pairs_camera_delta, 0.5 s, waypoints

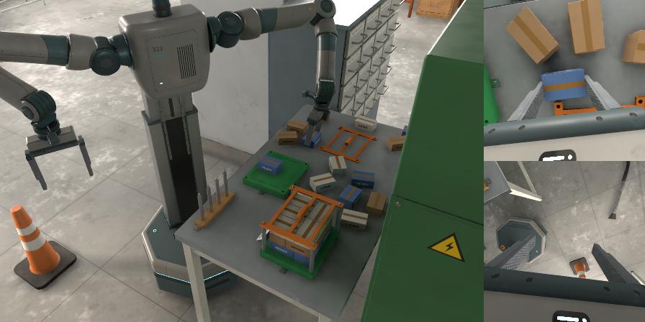R -545 54 1264, 5 79 61, -90 30 -32, 128. L 318 -105 1827, -9 74 67, 54 -53 65, 84. Base. Camera 1070, -4 -79 -61

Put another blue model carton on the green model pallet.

R: position x=+0 y=+0 z=+0 | L: position x=-25 y=-28 z=-52 rotation rx=-0.3 ry=-6.5 rz=-5.0 grip=-14 | base forward=+0 left=+0 turn_left=+0.0
